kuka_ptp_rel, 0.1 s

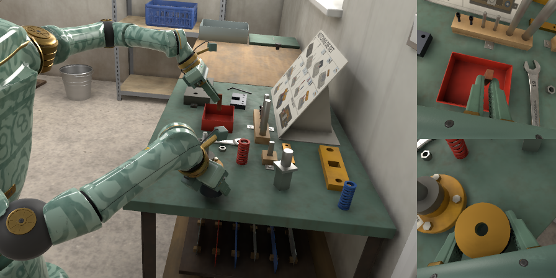R joints 82 7 -62 73 -139 77 -29, 658 84 25, 29 57 -77, 89 -46 0, 58. L joints 84 82 -63 112 84 -75 -119, 591 450 97, 64 8 -77, 11 -99 -1, 9. Torso joints 170. Base. Camera 743 -623 535, -13 87 -48, 98 19 7

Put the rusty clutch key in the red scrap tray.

R: PTP_REL {A1 0.01, A2 -0.04, A3 -0.01, A4 -0.07, A5 0.01, A6 -0.01, A7 -0.02}
R: GRIP(47.6)
L: PTP_REL {A1 -1.28, A2 -0.04, A3 -0.59, A4 -0.10, A5 -1.81, A6 1.89, A7 0.05}
L: GRIP(0.0)
